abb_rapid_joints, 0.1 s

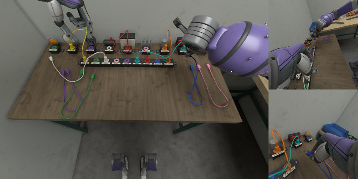R joints 86 49 -70 115 27 -106 119, 534 -253 116, 24 2 -97, 47 -88 10, 1, tips 15 36 124, 16 59 124, 7 45 62, -10 43 56. L joints 101 58 -58 105 111 -79 -14, 452 158 264, -23 -11 -97, -42 91 0, 14, tips 14 -27 124, 15 -68 126, 7 -43 74, -10 -40 66. Torso joints 421. Base. Head 0 62. Camera 154 0 483, 47 0 -88, 0 -100 0
T_ROB_R: MoveAbsJ [85.9,49.5,-69.6,115.4,27.2,-106.4,119.0], vmax, fine, tool0;
T_ROB_R: g_MoveTo 1.3;
T_ROB_R: Set_thumb [15.2,35.9,123.6];
T_ROB_R: Set_index [15.8,59.3,124.4];
T_ROB_R: Set_middle [6.9,45.1,62.5];
T_ROB_R: Set_ring [-10.1,42.7,55.8];
T_ROB_L: MoveAbsJ [101.5,58.4,-57.8,104.8,111.3,-79.2,-14.4], vmax, fine, tool0;
T_ROB_L: g_MoveTo 13.6;
T_ROB_L: Set_thumb [14.3,-26.7,124.4];
T_ROB_L: Set_index [15.3,-67.6,125.7];
T_ROB_L: Set_middle [6.5,-43.1,74.0];
T_ROB_L: Set_ring [-10.1,-40.2,65.6];
Set_torso [421.2];
Set_base [0.0,0.0,0.0];
Set_head [0.1,61.9];

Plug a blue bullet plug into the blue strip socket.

T_ROB_R: MoveAbsJ [89.3,49.1,-70.2,115.1,30.4,-107.0,109.5], vmax, fine, tool0;
T_ROB_R: g_MoveTo 0.0;
T_ROB_R: Set_thumb [17.3,53.7,117.1];
T_ROB_R: Set_index [18.8,42.3,117.9];
T_ROB_R: Set_middle [6.9,45.1,62.4];
T_ROB_R: Set_ring [-10.0,42.8,55.7];
T_ROB_L: g_MoveTo 13.4;
T_ROB_L: Set_thumb [14.5,-26.6,123.7];
T_ROB_L: Set_index [15.2,-67.3,125.7];
T_ROB_L: Set_middle [6.5,-43.2,74.2];
T_ROB_L: Set_ring [-10.1,-40.2,65.7];
Set_base [-0.1,0.0,0.0];
